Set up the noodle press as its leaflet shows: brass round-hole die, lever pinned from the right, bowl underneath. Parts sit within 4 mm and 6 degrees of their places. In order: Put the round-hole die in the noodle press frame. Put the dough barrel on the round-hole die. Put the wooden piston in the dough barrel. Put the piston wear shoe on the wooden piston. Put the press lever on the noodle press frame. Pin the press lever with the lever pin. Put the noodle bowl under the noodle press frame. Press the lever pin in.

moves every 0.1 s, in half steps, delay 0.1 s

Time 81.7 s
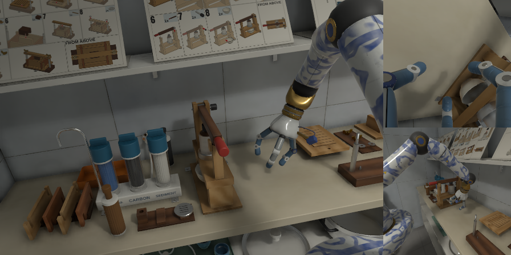C525 R548624439457589488412455482075t500454647i540523647m461523647e572519382

hold
R496486508504498505500e497496497
R491472516510498509500
R481468525516496516500
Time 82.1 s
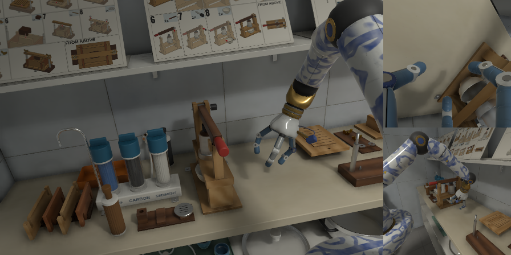C525 R548622441455589489414454481076t500454647i540523647m460523647e572519381

R476468534522496520500
R467466541524494521500
R462462545527494523500
R461458547527494523500
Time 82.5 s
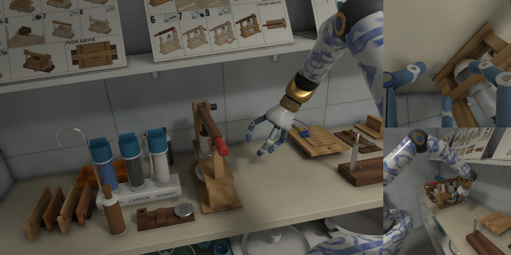C525 R542615448443582501421446469076t500454647i540523647m460523647e575517380

R459456548527496523500
R455454547527496524500
R453454543529494524500
R455456541529494522500
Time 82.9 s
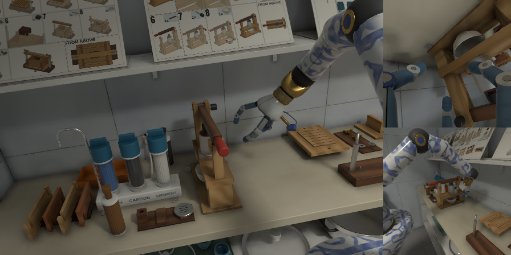C525 R532605459430571513432441456076t500454647i540523647m460523647e579518381

R459462535524496519500
R465468527518498515500
R475476519514500510500
R486486509508500506500
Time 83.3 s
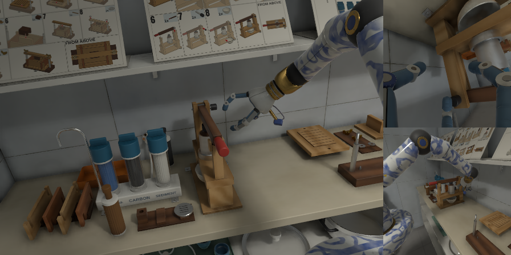C525 R524597466422559521441442444076t500454647i540523647m460523647e581519382

hold
hold
hold
R487498498
R478498497
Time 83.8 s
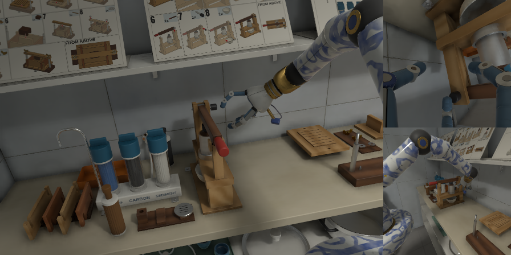C525 R523596467421558522441442443076t500454647i540523647m460523647e581519382

R478500497
R484500497
R487500498
R489498498
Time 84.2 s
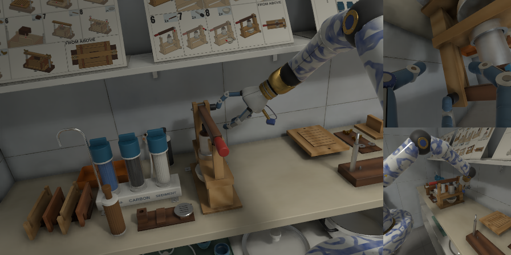C525 R518596466421558522442442443076t500454647i540523647m460523647e580519382

R493500498
hold
Rm499503501
hold
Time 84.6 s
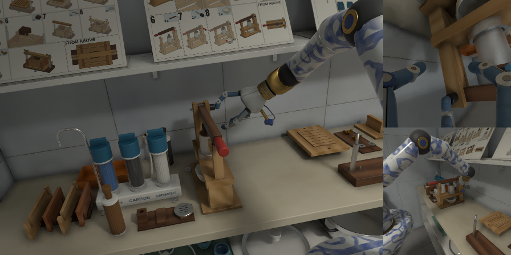C525 R517596466421557523441442443075t500454647i540523647m461521646e579519382

Rm499504501
R500500500
R513500502m499505500
R531500504e504502501
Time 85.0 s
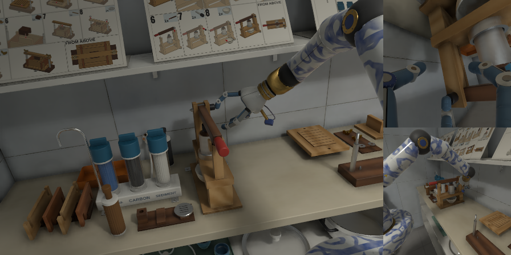C525 R517596466421557523441442443075t500454647i540523647m460521647e579519382

R547498507m500501500
R553496505t500497500i502501500m498500500
R554488496503502501500t500491500i507504500m493502500
R547474482505506502500t500486500i512507500m488505500
